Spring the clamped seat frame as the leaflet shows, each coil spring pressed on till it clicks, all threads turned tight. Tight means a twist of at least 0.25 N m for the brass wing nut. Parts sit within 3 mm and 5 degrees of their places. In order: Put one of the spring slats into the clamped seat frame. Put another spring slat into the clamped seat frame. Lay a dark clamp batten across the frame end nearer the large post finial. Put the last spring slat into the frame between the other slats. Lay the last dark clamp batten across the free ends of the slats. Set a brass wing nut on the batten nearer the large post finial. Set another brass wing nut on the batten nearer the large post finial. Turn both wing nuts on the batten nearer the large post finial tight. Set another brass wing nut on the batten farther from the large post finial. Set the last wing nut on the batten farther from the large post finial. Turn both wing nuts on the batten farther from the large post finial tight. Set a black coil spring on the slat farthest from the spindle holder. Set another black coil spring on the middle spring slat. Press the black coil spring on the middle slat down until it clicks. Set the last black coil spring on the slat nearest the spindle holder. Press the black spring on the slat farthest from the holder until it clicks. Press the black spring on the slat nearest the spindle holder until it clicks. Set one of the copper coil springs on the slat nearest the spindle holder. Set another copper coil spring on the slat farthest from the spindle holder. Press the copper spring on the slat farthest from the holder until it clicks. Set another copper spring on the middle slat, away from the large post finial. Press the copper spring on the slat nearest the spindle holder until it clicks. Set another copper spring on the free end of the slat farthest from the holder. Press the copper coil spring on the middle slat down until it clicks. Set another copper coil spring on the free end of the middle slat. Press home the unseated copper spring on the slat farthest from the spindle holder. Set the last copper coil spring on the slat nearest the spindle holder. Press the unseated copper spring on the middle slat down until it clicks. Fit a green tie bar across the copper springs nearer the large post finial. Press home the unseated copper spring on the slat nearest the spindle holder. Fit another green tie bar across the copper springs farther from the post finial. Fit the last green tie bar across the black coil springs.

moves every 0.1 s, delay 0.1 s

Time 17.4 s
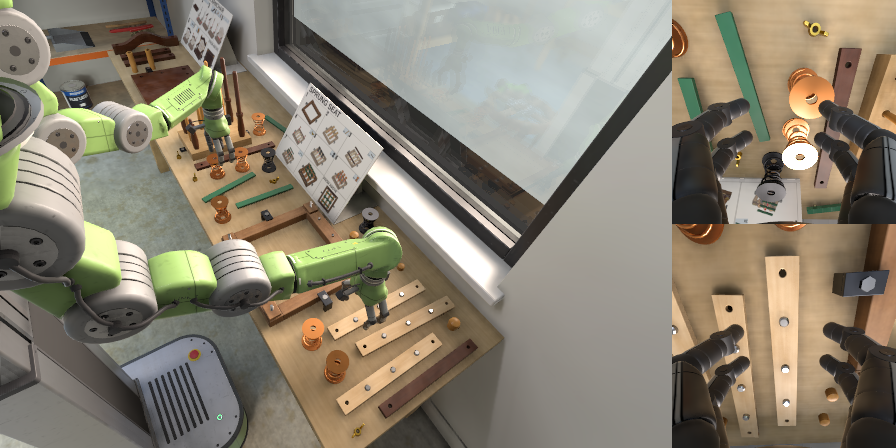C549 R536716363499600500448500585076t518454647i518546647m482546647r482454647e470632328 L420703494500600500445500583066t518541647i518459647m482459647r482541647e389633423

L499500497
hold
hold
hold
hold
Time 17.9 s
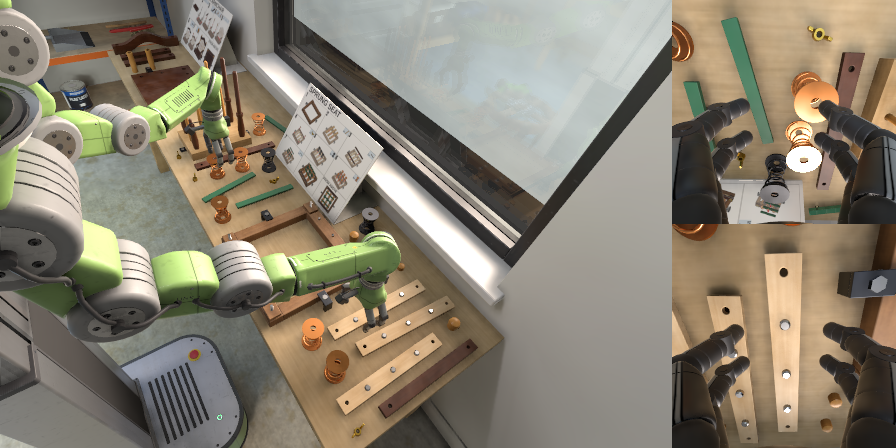C549 R536717363500600500448500585076t518454647i518546647m482546647r482454647e470632328 L420703493500600500445500583066t518541647i518459647m482459647r482541647e388633422

R499509500t500505500i500495500m500495500r500505500
R499519501
R499523500i500495500m500495500
R499519500t500505500i500495500m500495500r500505500
R499514499i500495500m500495500r500505500
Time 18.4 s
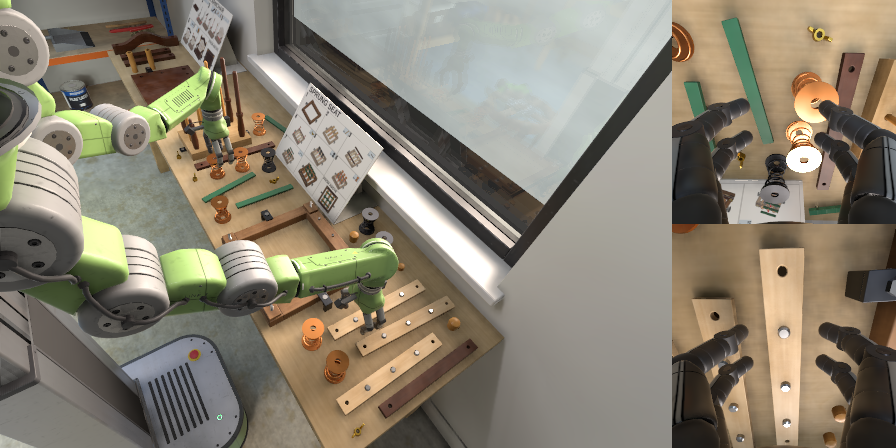C549 R536724363500600500448500585066t518459647i518541647m482541647r482459647e472633330 L420703493500600500445500583066t518541647i518459647m482459647r482541647e389633422

R499510499t500505500i500495500m500495500r500505500
R499506499t500505500i500495500m500495500r500505500
Rt500505500i500495500m500495500r500505500
Rt500506500i500495500m500495500r500505500
Rt500506500i500495500m500495500r500505500
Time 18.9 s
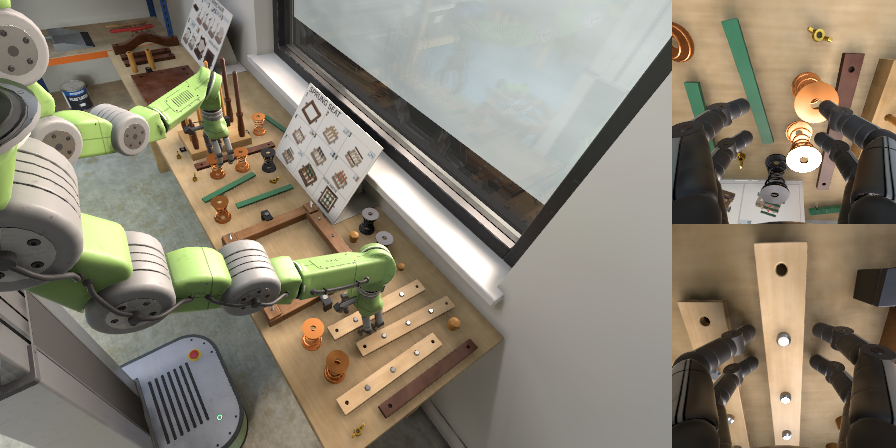C549 R536728363500600500448500585050t518467647i518534647m482533647r482465647e473634330 L420703493500600500445500583066t518541647i518459647m482459647r482541647e388633422

Rt500506500i500495500m500495500r500505500
Rt500506500i500495500m500495500r500505500
Rt500506500i500495500m500495500r500505500
Rt500506500i500495500m500495500r500505500
Rt500502499i500495500m500499500r500505500
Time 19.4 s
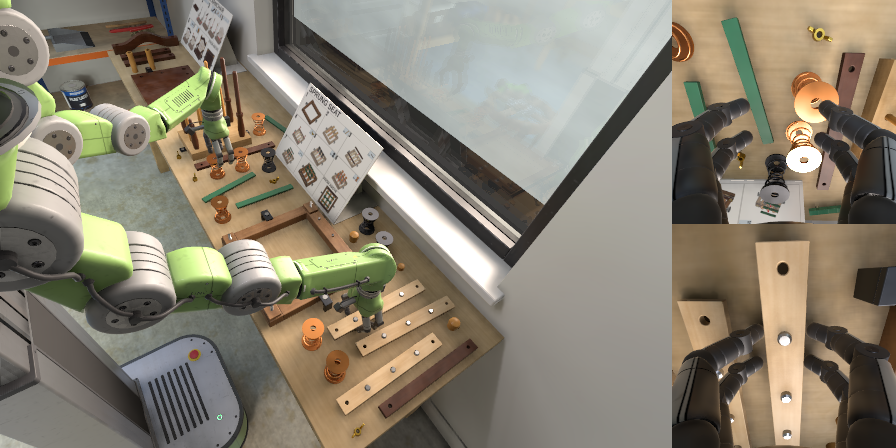C549 R536728363500600500448500585039t518474647i518529647m482528647r482470647e473634330 L420703493500600500445500583066t518541647i518459647m482459647r482541647e389633422

Rt500501499i500499500r500505500
Rr500505500
Ri500499500m500499500r500501500
Rt500512496i500484495m500483495r500516495
Rt500523492i500469488m500468488r500530488
Rt500530487i500459480m500459480r500540480
Ri500460481r500538481
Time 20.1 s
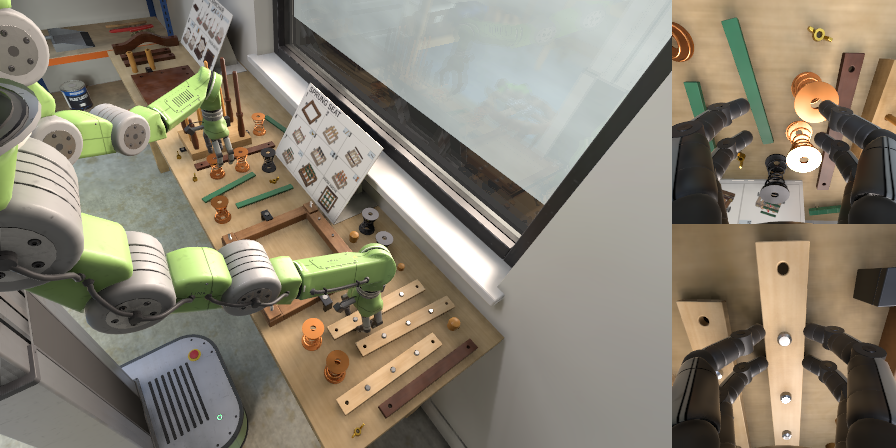C549 R536728364500600500448500585034t518476646i518526646m482526646r482476646e473634330 L420703493500600500445500583066t518541647i518459647m482459647r482541647e389633422

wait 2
Rt500528488
hold
R499496498
R499490498
R500478499
R499468500
R497458502
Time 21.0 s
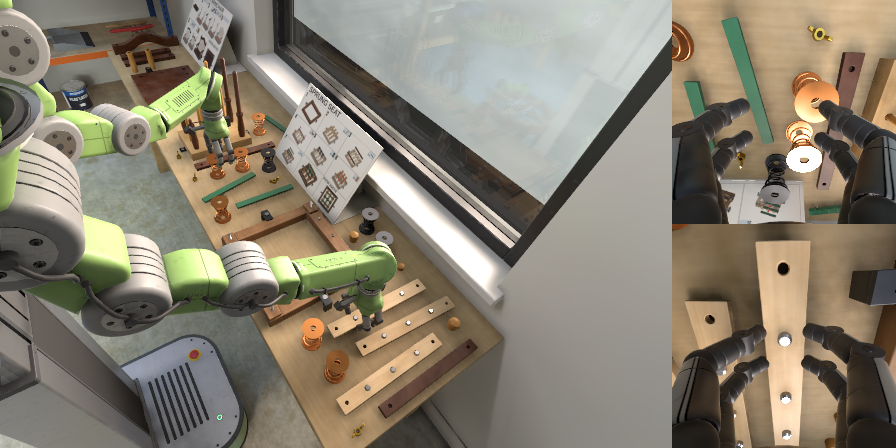C549 R536723363500600500448500585033t518476646i518526646m482526646r482476646e470633329 L420703493500600500445500583066t518541647i518459647m482459647r482541647e388633422

R493455504
R485460509
R477470515e484492502 Le501501501
R467481522
R459489528500499500500
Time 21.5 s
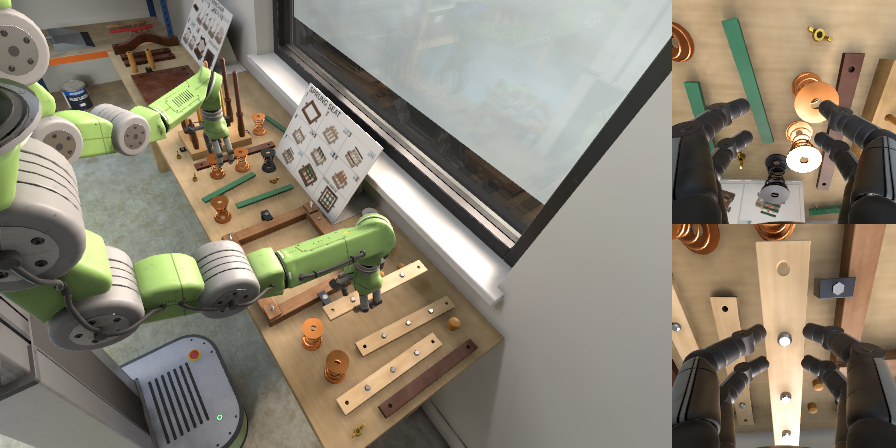C549 R530705367500600500448500585033t518476646i518526646m482525646r482476646e464631328 L420703493500600500445500583066t518541647i518459647m482459647r482541647e388634422

R452497531
R450498533500499500500
R449499534
R449499534
R450500534501499501500
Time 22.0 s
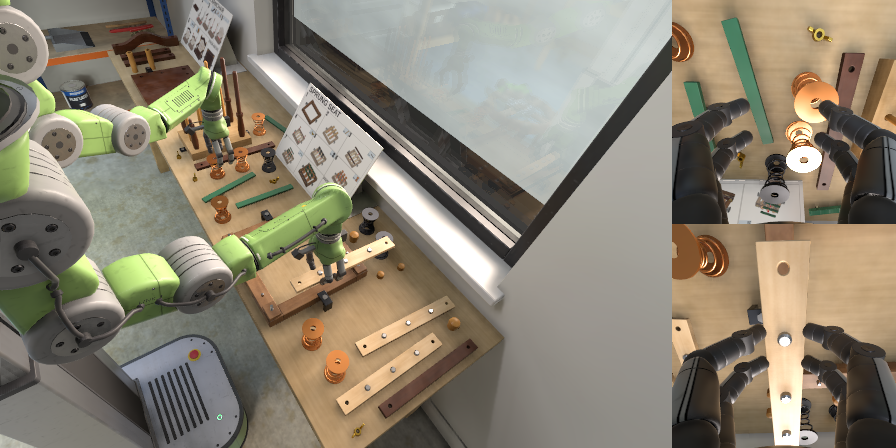C549 R507703384501600500447501585033t518476646i518526646m482525646r482476646e452633330 L420703493500600500445500583066t518541647i518459647m482459647r482541647e389634422

R450500533
R450499534
R449501533500499500500e487498514 Le501501501
R451506532e489499516
R454512531e490502518 Le501498502
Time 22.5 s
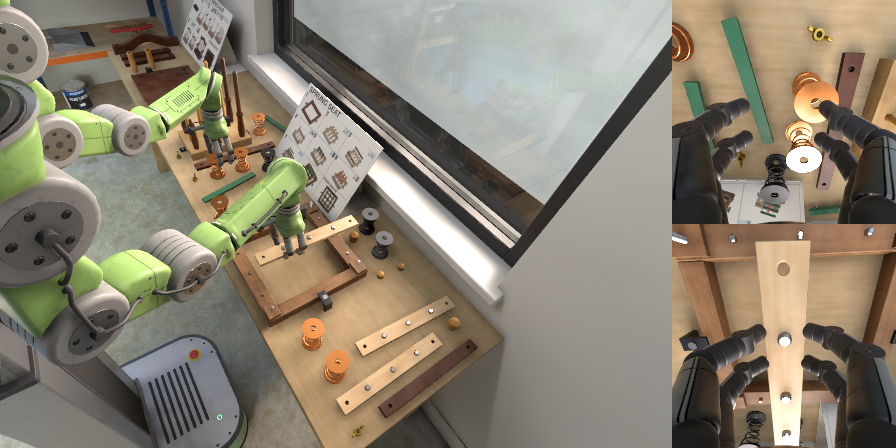C549 R482703403501600499446501584033t518476646i518526646m482525646r482476646e444634336 L420703493500600500445500583066t518541647i518459647m482459647r482541647e389634422

R460521526e492504517
R469526521502499501500
R479523513
R488514507
R494506502501500500500
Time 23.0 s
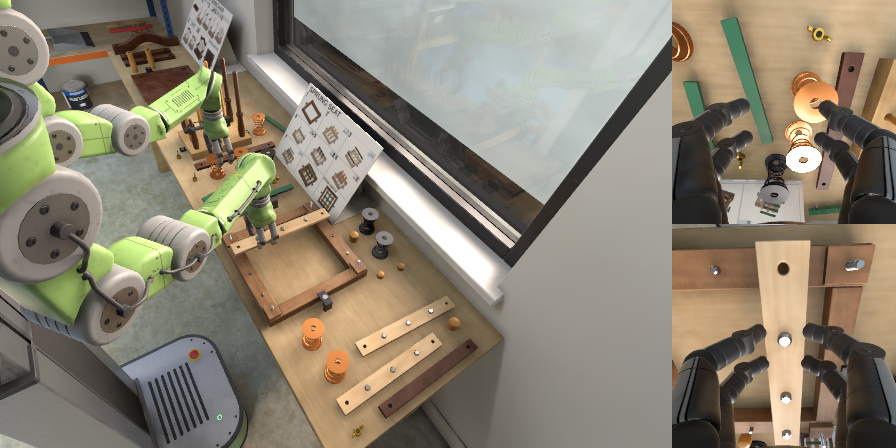C549 R464714416500600499445501583033t518476646i518526646m482525646r482476646e440635344 L420703493500600500445500583066t518541647i518459647m482459647r482541647e389634422

hold
R500499499
hold
hold
R501502499501500499500
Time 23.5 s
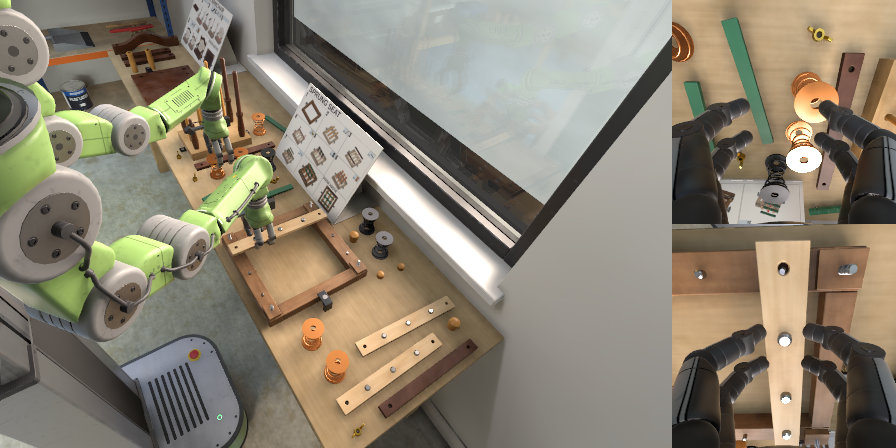C549 R462715417500600500445500583033t518476646i518526646m482525646r482476646e440636345 L420703493500600500445500583066t518541647i518459647m482459647r482541647e389634422

R501504499
R501505499501499499500
R501504499
R500505499
R500505499
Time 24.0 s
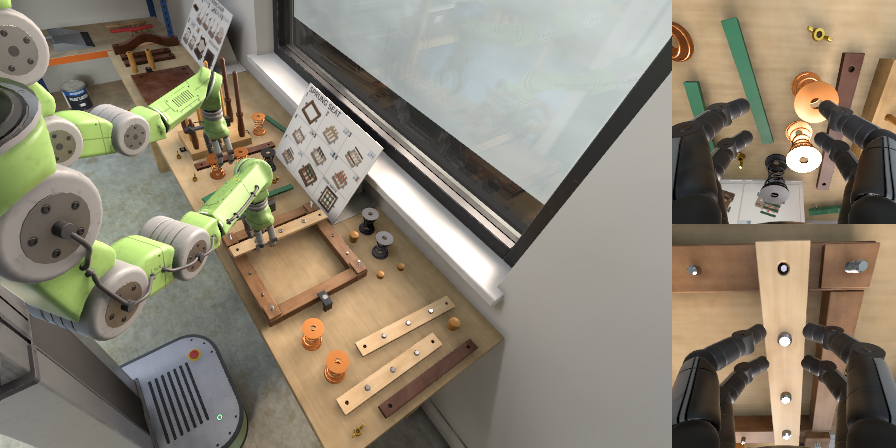C549 R463718417501600501444500583033t518476646i518526646m482525646r482476646e440637345 L420703493500600500445500583066t518541647i518459647m482459647r482541647e389634422

R499505499
R500504499
R500504499501500500500
R500503498
hold
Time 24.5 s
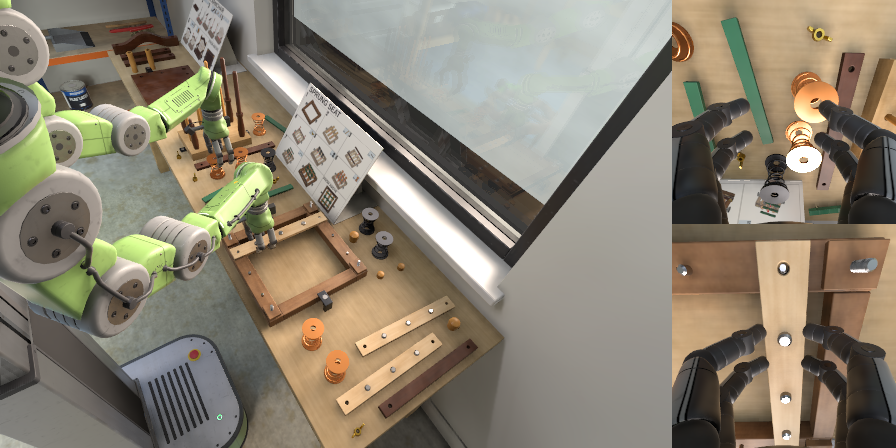C549 R463721417501600501444500583033t518476646i518526646m482525646r482476646e440637346 L420703493500600500445500583066t518541647i518459647m482459647r482541647e389634422

L500499499
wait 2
R500501499500500500500t500523491i500467487m500467486r500531487
R500502499499500501500t500509497i500487496m500487496r500513496
Rt500499500i500500501m500500501r500500501
R500500498t500499500i500501500m500501500r500499500
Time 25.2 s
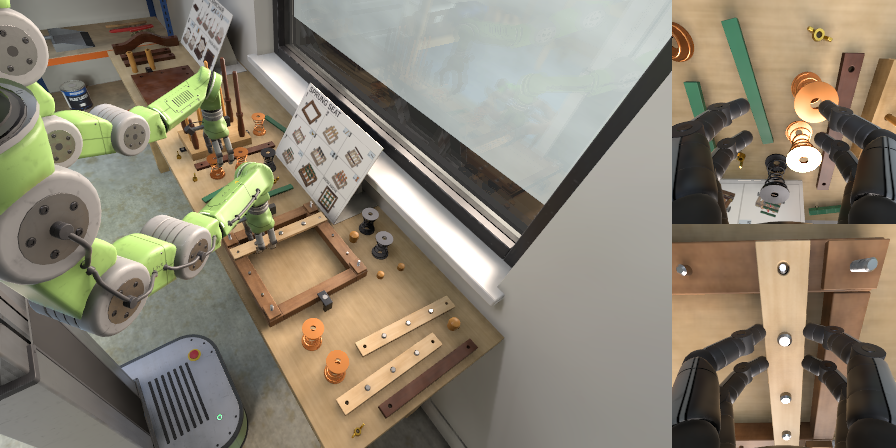C549 R463721417500600500444500583035t519475646i518527646m482526646r482475646e441637347 L420703493500600500445500583066t518541647i518459647m482459647r482541647e389634422

R501496497t500499500i500501500m500502500r500499500
R502490496t500498500i500502500r500499500
R507478492t500495500i500504500m500504500r500495500
R513469484t500490500i500509500m500509500r500490500
R520466475t500491500i500507500m500508500
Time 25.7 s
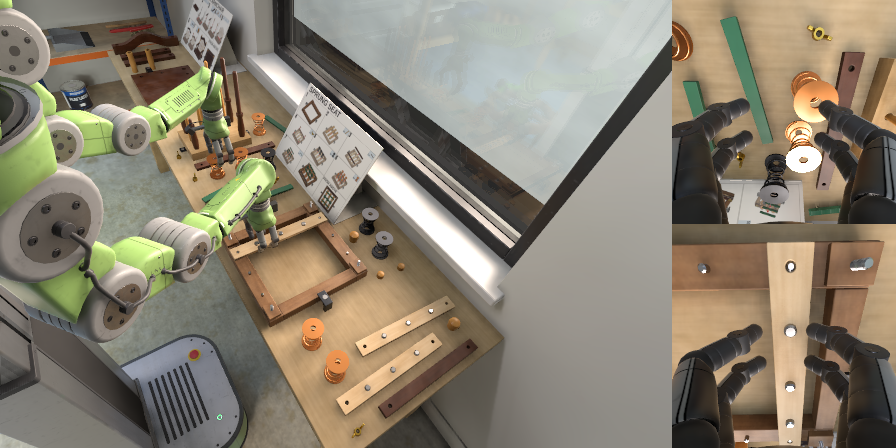C549 R466713414500600501444500583046t519469646i518532647m482532647r482470647e440636342 L420703493500600500445500583066t518541647i518459647m482459647r482541647e389634422

R527469467i500505500r500493500
R534478460
R539487455
R541495453e505497477 Le501501501
R542498453e505497480
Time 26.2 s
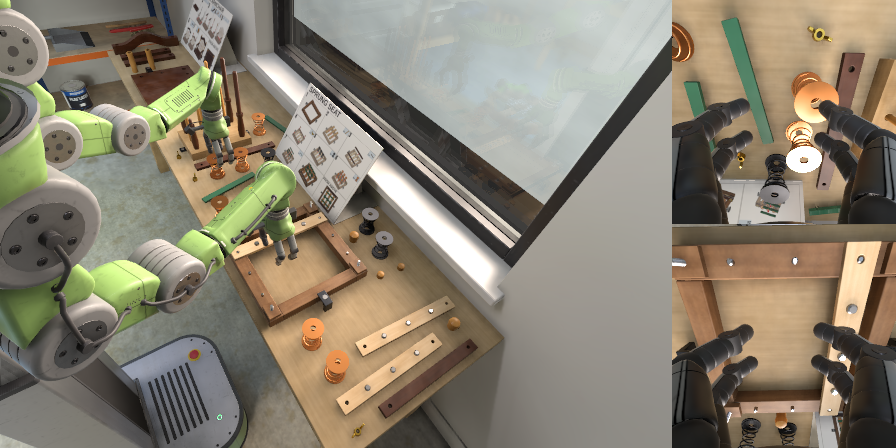C549 R482703394500600501444499583057t519463646i518537647m482537646r482463646e441636328 L420703493500600500445500583066t518541647i518459647m482459647r482541647e389634423

R541500452e505497483 Le500501501
R541500452
R541500452
R541500452
R541499452
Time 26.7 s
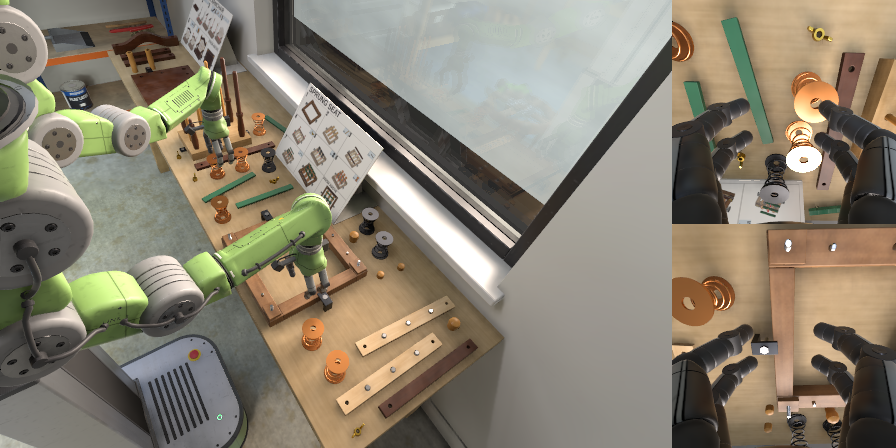C549 R503703370499600501444499583057t519463646i518537647m482537646r482463646e444635320 L420703493500600500445500583066t518541647i518459647m482459647r482541647e389634423

R542499452
R542500452
R541500452
R541500452
R541499453
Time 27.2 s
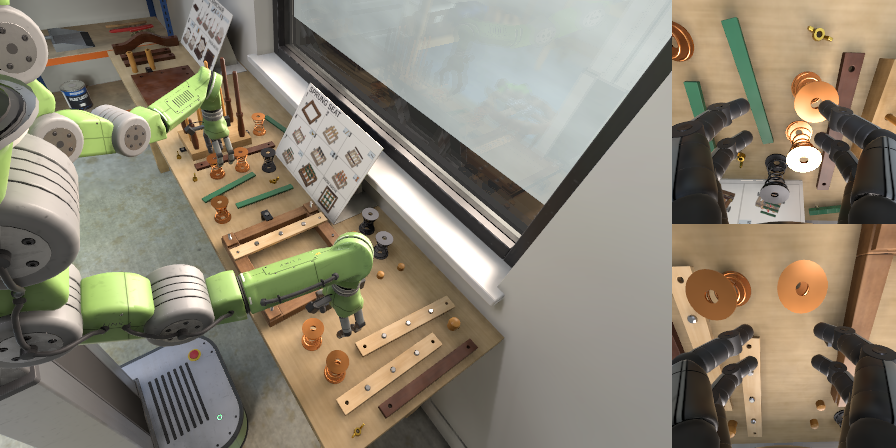C549 R521703348499600501444499583057t519463646i518537647m482537646r482463646e450634317 L420703493500600500445500583066t518541647i518459647m482459647r482541647e389634423

R539500455
R537502457
R531509463499501499500
R525516471e522496495 Le501501501
R516524480
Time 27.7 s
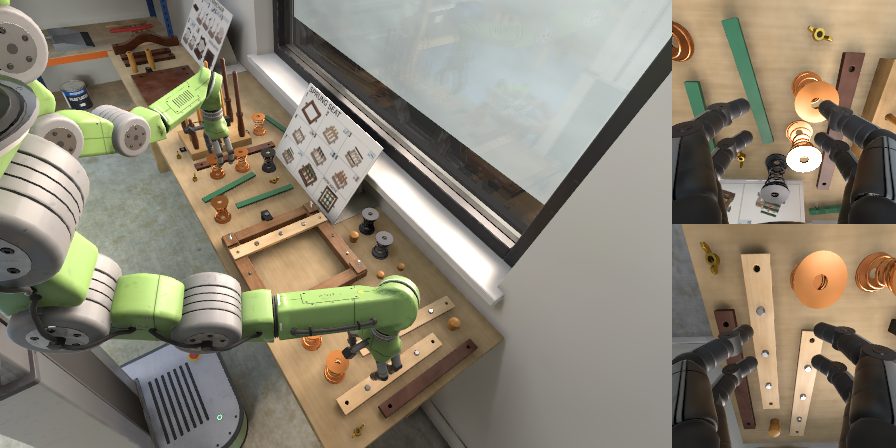C549 R540707325499600500445499583057t519463646i518537647m482537646r482463646e465632313 L420703493500600500445500583066t518541647i518459647m482459647r482541647e389634422

R509528488
R503524495
R501515499
R499507500
hold
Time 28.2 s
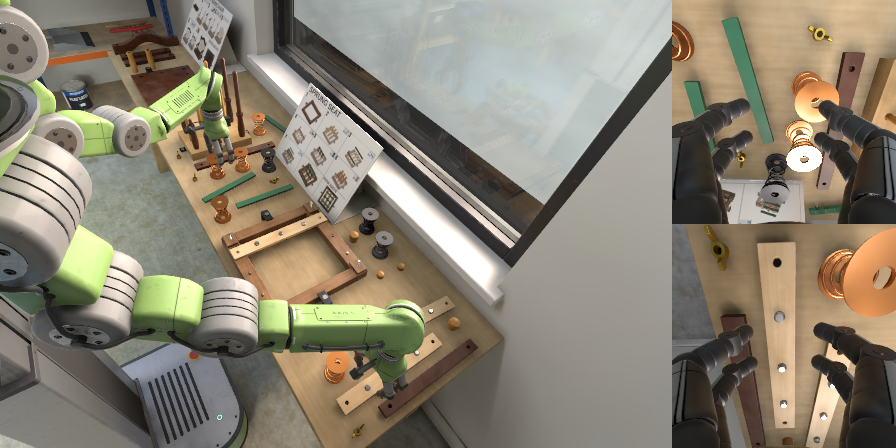C549 R542717322499600500445500583057t519463646i518537647m482537646r482463646e469633312 L420703493500600500445500583066t518541647i518459647m482459647r482541647e389634422

hold
hold
hold
R500500500
R500500501
hold
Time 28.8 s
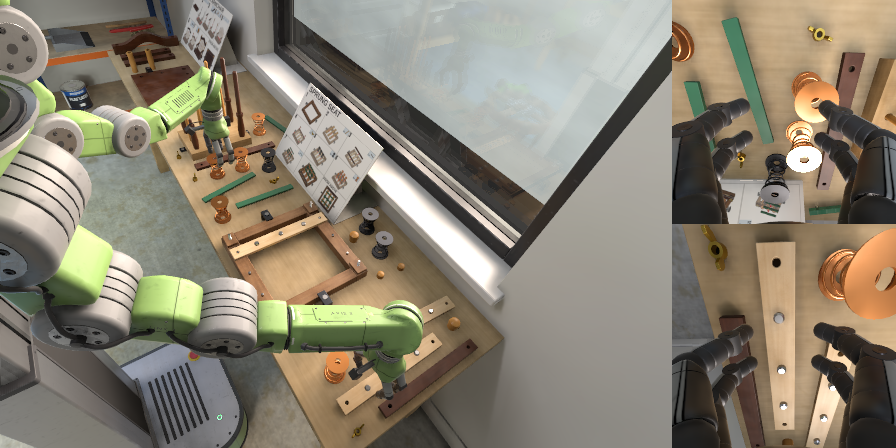C549 R543717322500600500445500583057t519463646i518537647m482537646r482463646e469634312 L420703493500600500445500583066t518541647i518459647m482459647r482541647e389634422

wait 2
R499500499
R499503499
R499505500
R499506500500499500500
R499505500
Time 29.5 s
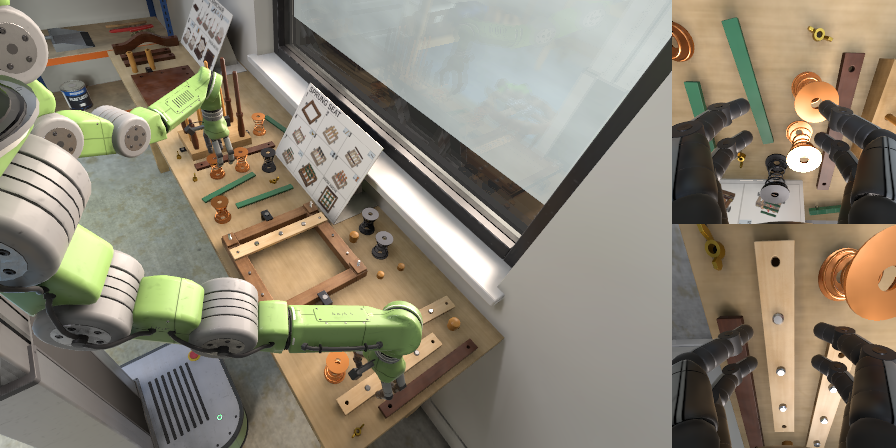C549 R542719322500600500445500583057t519463646i518537647m482537646r482463646e469634312 L420703493500600500445500583066t518541647i518459647m482459647r482541647e389634422

R499505500
R499505500
R499505499
R500505499
R499505499
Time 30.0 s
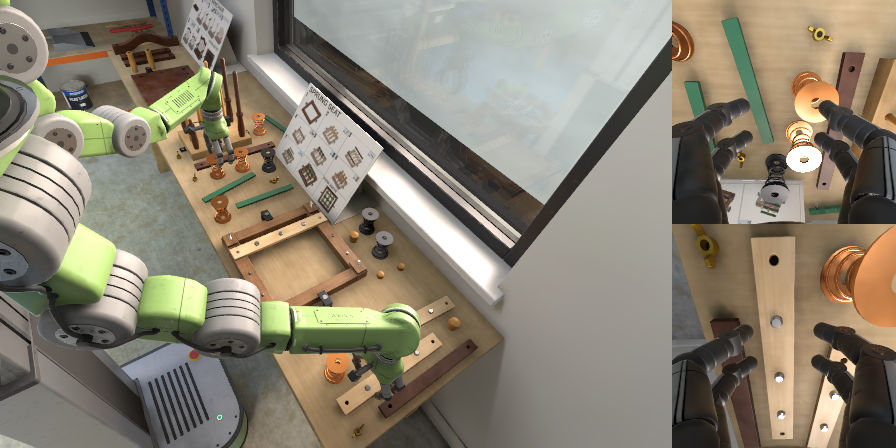C549 R542722323500600500444500583057t519463646i518537647m482537646r482463646e470635312 L420703493500600500445500583066t518541647i518459647m482459647r482541647e389634422

R499505500
R499506500
R499506500
R499505499
R500504499
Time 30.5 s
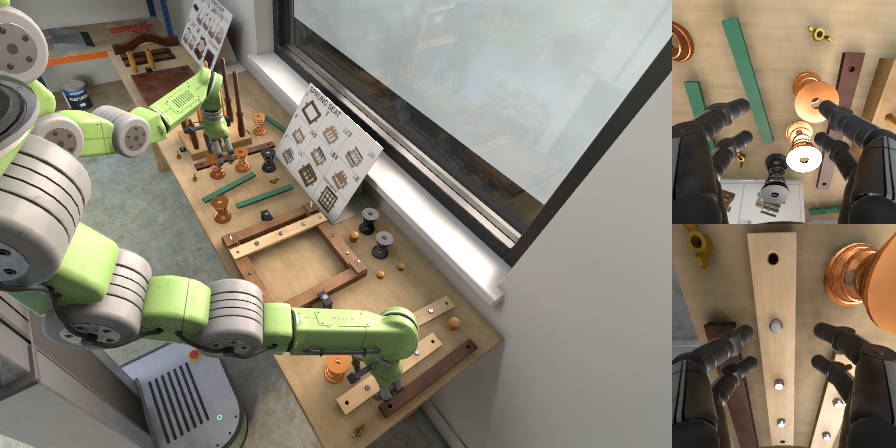C549 R542725323500600500444500583057t519463646i518537647m482537646r482463646e471635313 L420703493500600500445500583066t518541647i518459647m482459647r482541647e389634422

R499505499
R499506500
R499504500
hold
hold
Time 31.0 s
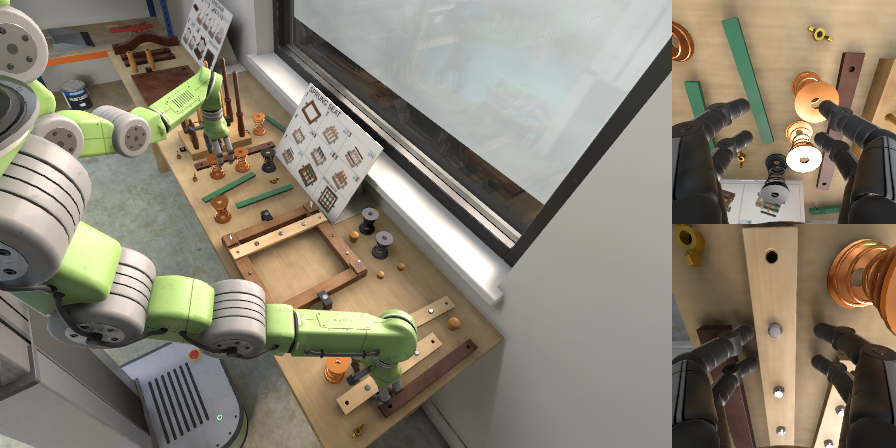C549 R542728323500600500444500583057t519463646i518537647m482537646r482463646e472636313 L420703493500600500445500583066t518541647i518459647m482459647r482541647e389634422

hold
R500500499t500504500i500496500m500496500r500504500
Rt500505500i500495500m500495500r500505500
R500500499t500505500r500505500
Rt500505500i500495500m500495500r500505500
Rt500505500i500495500m500495500r500505500
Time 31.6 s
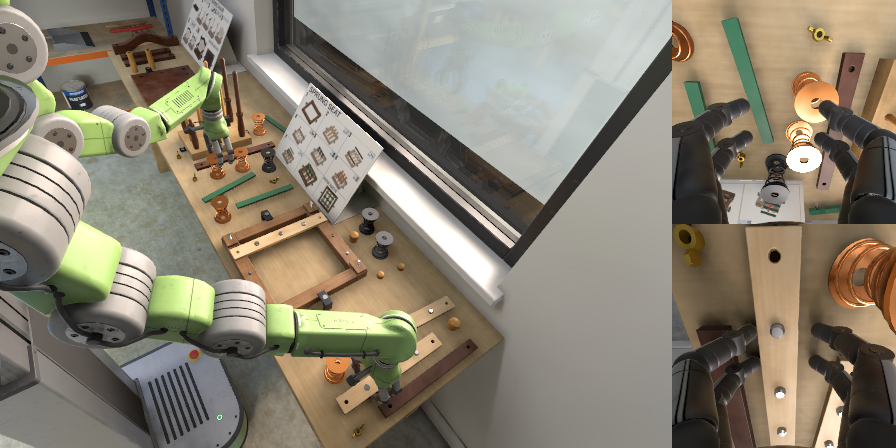C549 R542728323500600500444500583049t519468646i518533647m482533646r482467647e472635313 L420703493500600500445500583066t518541647i518459647m482459647r482541647e389634422

Rt500505500i500495500m500495500r500505500
Rt500505500i500495500m500495500r500505500
Rt500505500i500495500m500495500r500505500
Rt500505500i500495500m500495500r500505500
Rt500501500i500499500m500499500r500501500
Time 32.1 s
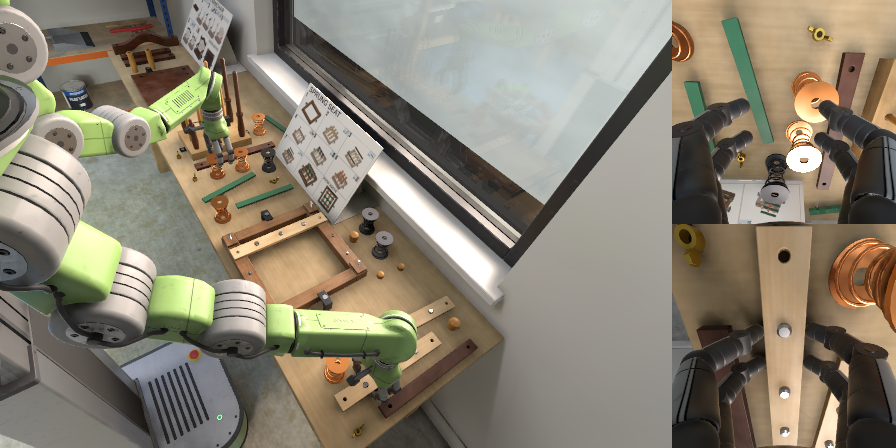C549 R542728323500600500444500583037t519475647i518528647m482527647r482473647e472635313 L420703493500600500445500583066t518541647i518459647m482459647r482541647e389634422

Rt500511496i500484495m500484495r500515495
Rt500521492i500469488m500470488r500530488
Rt500529487i500459480m500460480r500540480
R500500499t500527488i500460481m500461481r500538481
hold
Rr500537482
hold
R499499499
R499495499
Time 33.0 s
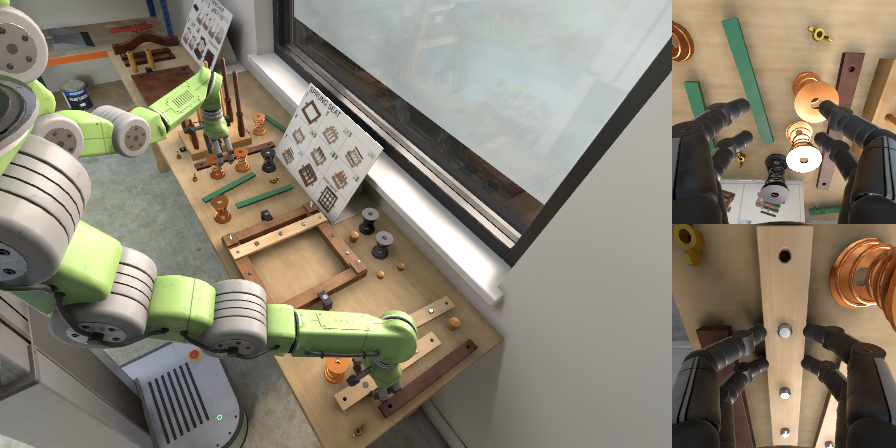C549 R543728323500600500444500583033t519477646i518526646m482525646r482476646e472635313 L420703493500600500445500583066t518541647i518459647m482459647r482541647e389634422

R499489500
R500478500
R499468500
R498459501
R496456503
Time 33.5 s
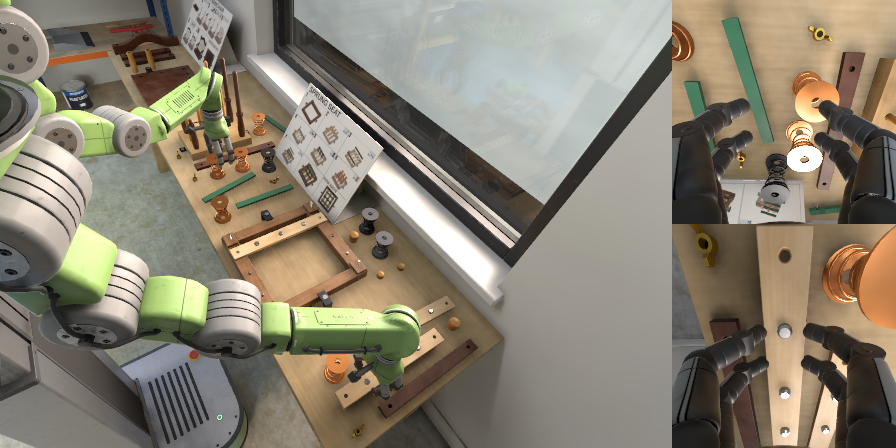C549 R542720322500600500444500583033t519477646i518526646m482525646r482476646e469635312 L420703493500600500445500583066t518541647i518459647m482459647r482541647e389634422

R491461508
R485470515
R476482524
R469490532
R463496537
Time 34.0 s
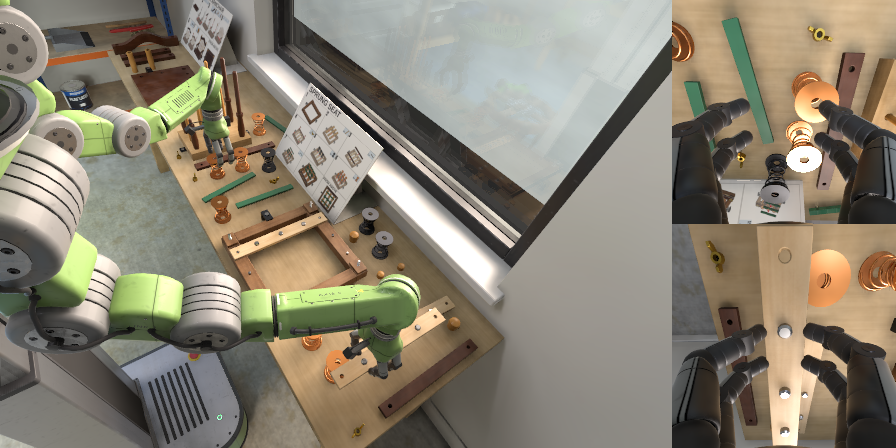C549 R537703329501600500444501583033t519477646i518526646m482525646r482476646e461632313 L420703493500600500445500583066t518541647i518459647m482459647r482541647e389634422

R460498542
R457500543
R457500544
R457499543
R457499544
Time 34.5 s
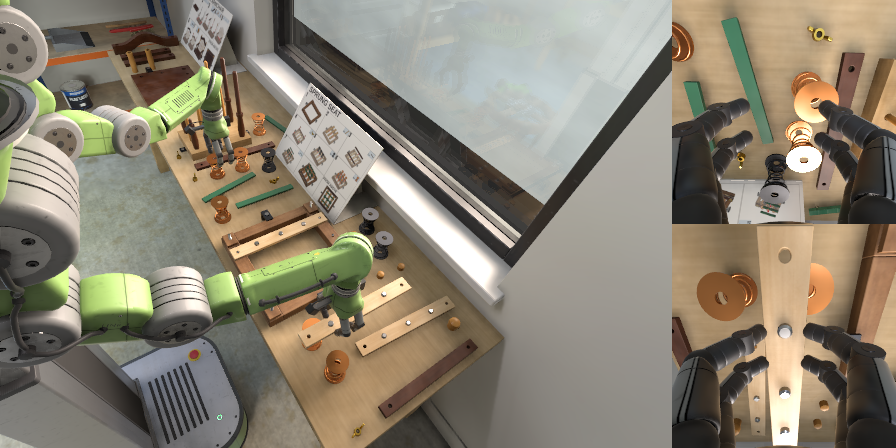C549 R515703353501600499444501583033t519477646i518526646m482525646r482476646e446636317 L420703493500600500445500583066t518541647i518459647m482459647r482541647e389634422

R457500543
R458502543
R460507541
R464513537
R470522530
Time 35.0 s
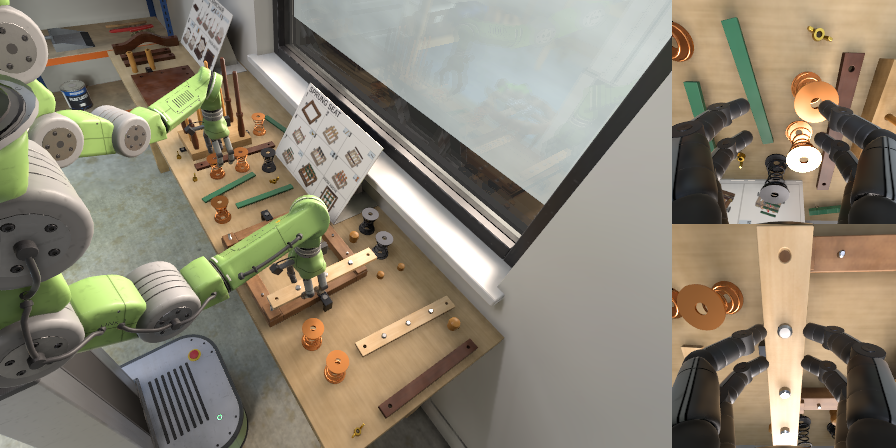C549 R497704374501600499444501583033t519477646i518526646m482525646r482476646e441637320 L420703493500600500445500583066t518541647i518459647m482459647r482541647e389634422

R477527522
R486523513
R493515507
R497507502
hold
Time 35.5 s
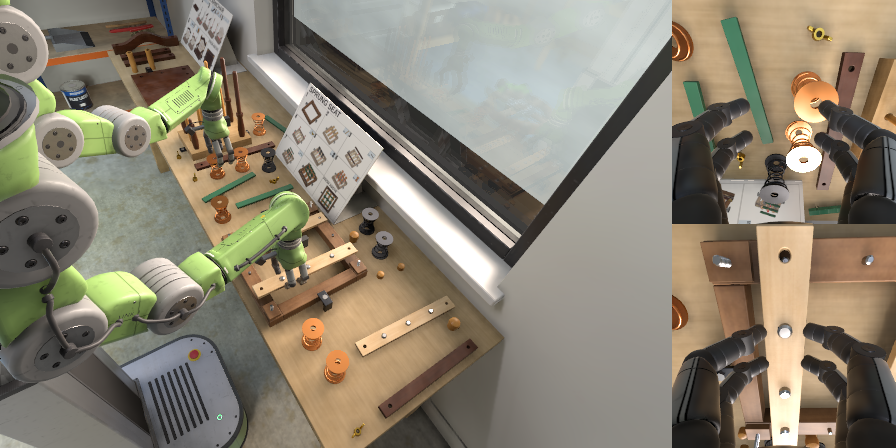C549 R487715385500600499444501583033t519477646i518526646m482525646r482476646e441641324 L420703493500600500445500583066t518541647i518459647m482459647r482541647e389634422

hold
hold
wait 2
R501499499
hold
hold
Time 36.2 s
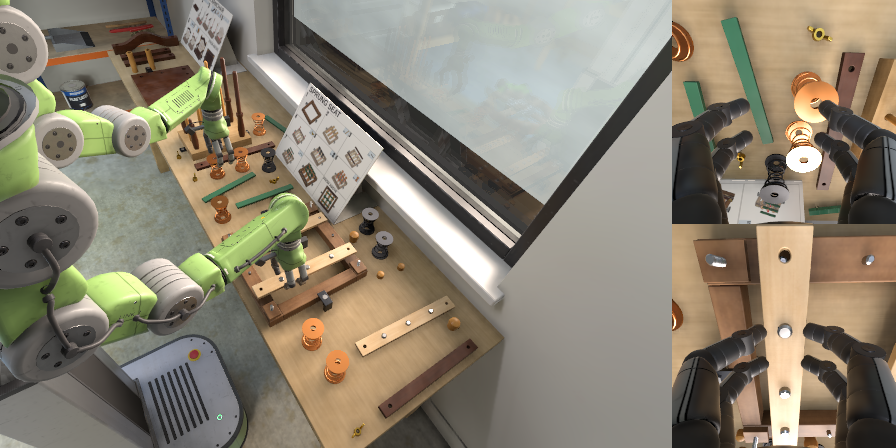C549 R487715385500600500444500583033t519477646i518526646m482525646r482476646e441641324 L420703493500600500445500583066t518541647i518459647m482459647r482541647e389634422

hold
R500501499
R500503499
R500505499501499500500
R500505499
R500505499
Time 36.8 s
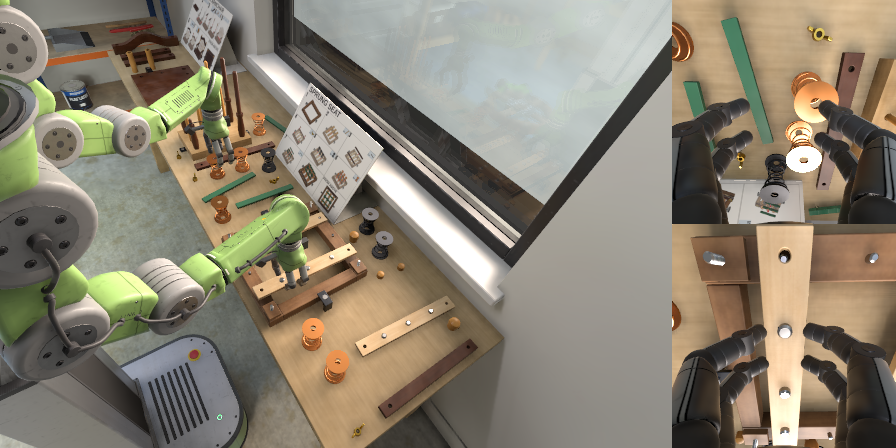C549 R487717385500600500443500582033t519477646i518526646m482525646r482476646e441641324 L420703493500600500445500583066t518541647i518459647m482459647r482541647e389634422

R500504499
R500505499
R500505499
R500505499
R500504499
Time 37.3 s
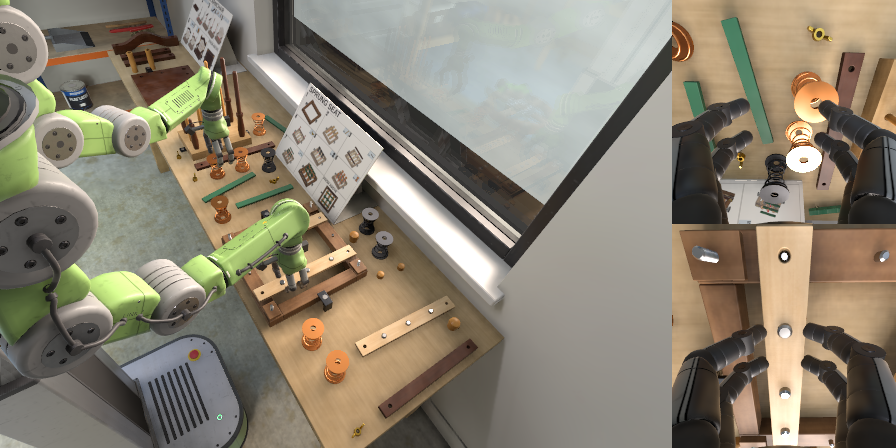C549 R487720385500600500443500582033t519477646i518526646m482525646r482476646e441642324 L420703493500600500445500583066t518541647i518459647m482459647r482541647e389634422

R500503498
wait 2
R499502498t500514495i500479493m500479493r500520493
Rt500499500i500499500m500499500r500501500
Ri500501500m500501500r500499500
R500500498t500499500i500501500m500501500r500499500
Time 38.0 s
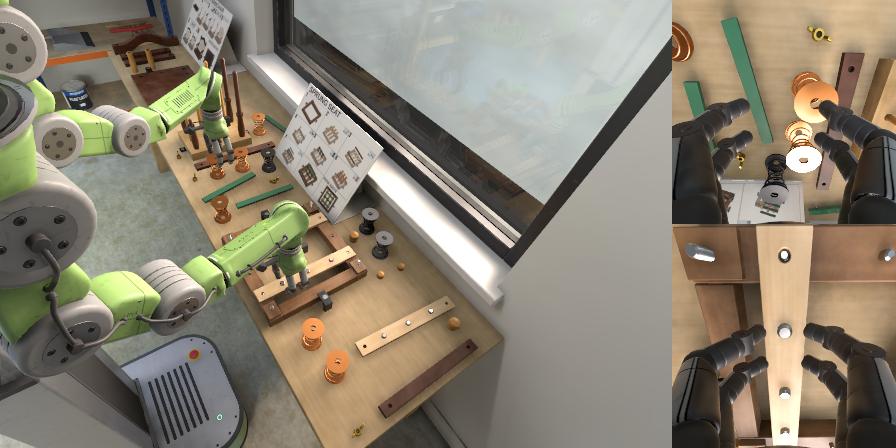C549 R487721385500600501443500582037t519475646i518528646m482527646r482474646e441642325 L420703493500600500445500583066t518541647i518459647m482459647r482541647e389634423

R500496497t500499500i500501500m500501500r500499500
R502488495t500498500i500502500m500502500r500498500
R507475488500501499500t500491500i500508500m500508500r500492500
R514466480t500485500i500514500m500515500r500486500
R521466468500502500500t500483500i500516500m500516500r500483500
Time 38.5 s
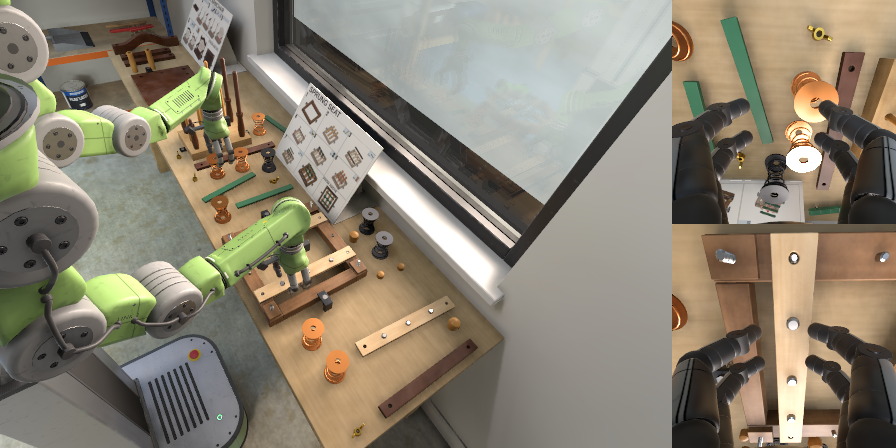C549 R489714382501600501444500583048t519469646i518533646m482532646r482469646e440641323 L420703493500600500445500583066t518541647i518459647m482459647r482541647e389634422

R528471458499502500500i500511500
R534482450499503501500i500505500
R538492447499503500500r500497500
R538498446499503500500
R537499447499503500500
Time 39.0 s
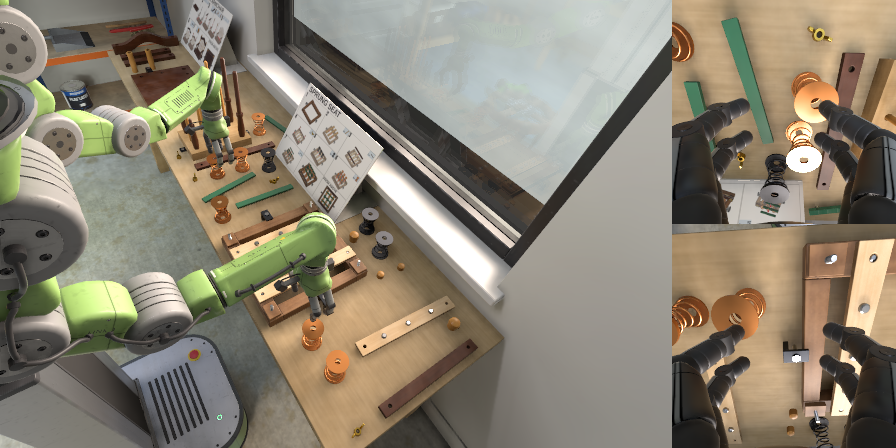C549 R506704356500600501448499585075t519455646i518546647m482546646r482455646e440639315 L420703493500600500445500583066t518541647i518459647m482459647r482541647e389634423

R532499453499503500500
R526499461499503499500e510496497
R518500473e508496498
R511499483e506497499
R504500492
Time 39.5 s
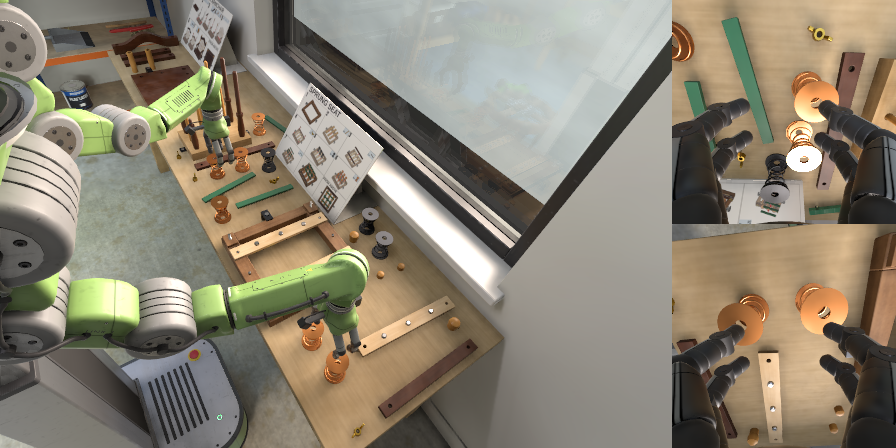C549 R517704340500600500451500587075t519455646i518546647m482546646r482454646e444637313 L420703493500600500445500583066t518541647i518459647m482459647r482541647e389634423

hold
R500500499
R500499499
B501501500
B507503500
B517507500
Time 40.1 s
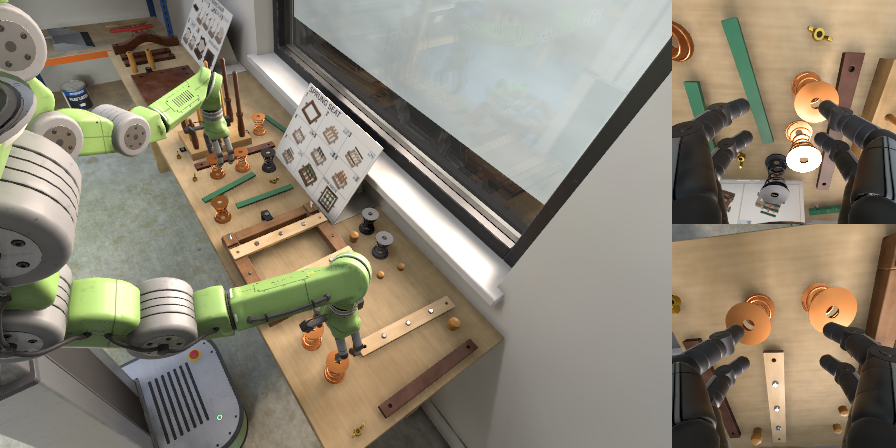C549 R518704338500600500451500587075t519455646i518546647m482546646r482454646e445637313 L420703493500600500445500583066t518541647i518459647m482459647r482541647e389634423

B529511500
B539516500
B547519500
B551521500
B550520501
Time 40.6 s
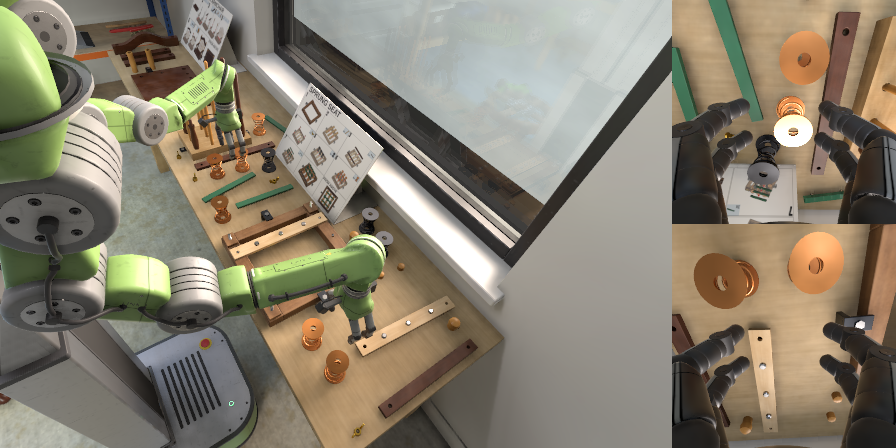C549 R527704352501600500451500587075t519455646i518546647m482546646r482454646e454637326 L430703506500600501445500583066t518541647i518459647m482459647r482541647e398634436

B546519501
B539515500
B529511500
B517507500
hold
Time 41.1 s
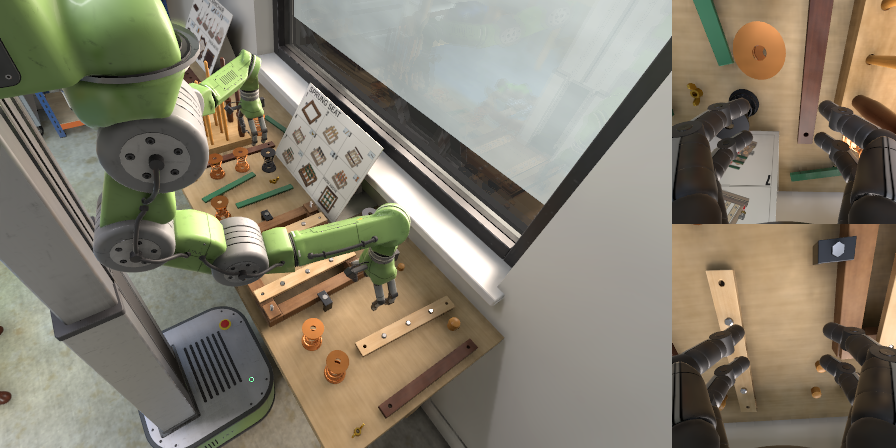C549 R541704373500600499451501587075t519455646i518546647m482546646r482454646e468637347 L444704527500600500444500583066t518541647i518459647m482459647r482541647e412634456

hold
hold
hold
hold
hold
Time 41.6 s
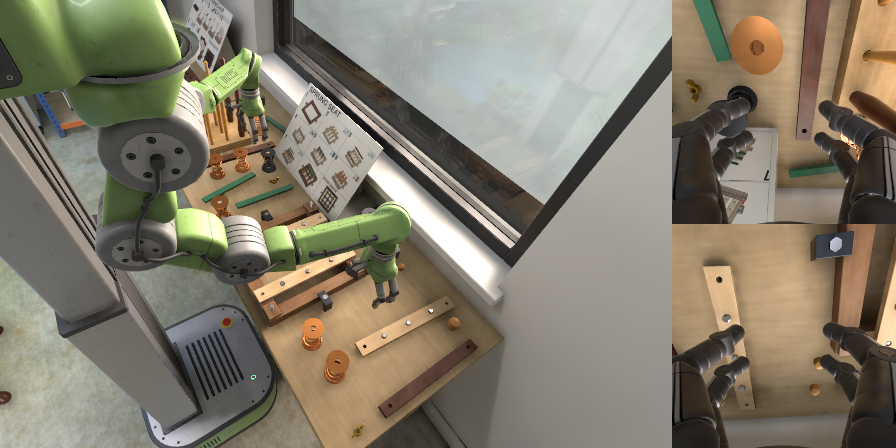C549 R541704372501600500451500587075t519455646i518546647m482546646r482454646e468637347 L443703527500600500445500583066t518541647i518459647m482459647r482541647e412634457

hold
hold
hold
R501499495 L498504504
R504500492501500500500 L497512510
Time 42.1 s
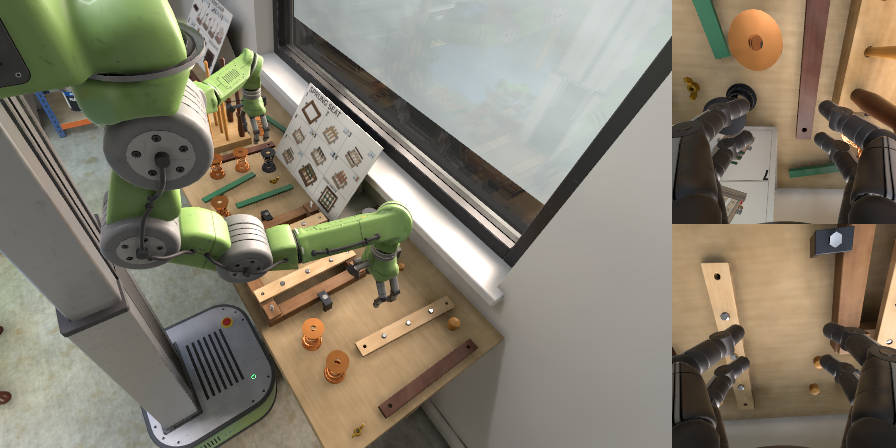C549 R542704373500600500451500587075t519455646i518546647m482546646r482454646e468637347 L444703528500600500445500583066t518541647i518459647m482459647r482541647e412634457

R510501486 L497523516
R514504479 L497529518
R518511471 L498525513
R520518467 L498517505
R519523468 L498507499
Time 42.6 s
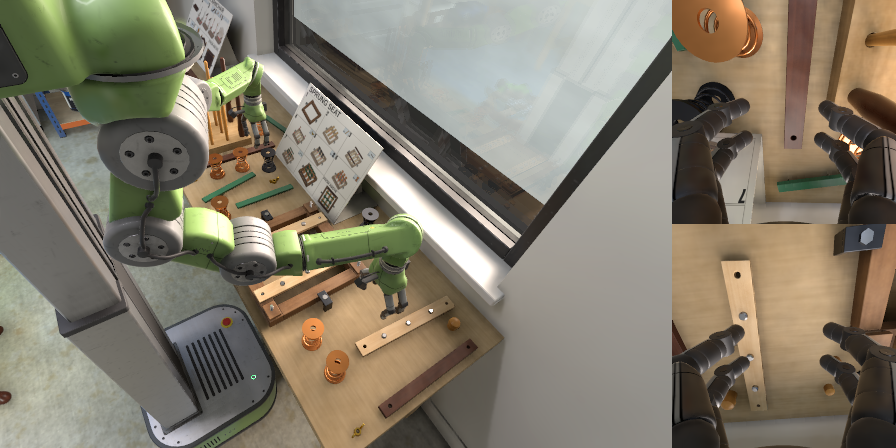C549 R548707363500600501451499587075t519455646i518546647m482546646r482454646e474638345 L443715535500600499445500583066t518541647i518459647m482459647r482541647e415634466

R516524472 L499501498
R511520481
R506513489
R502506495
hold
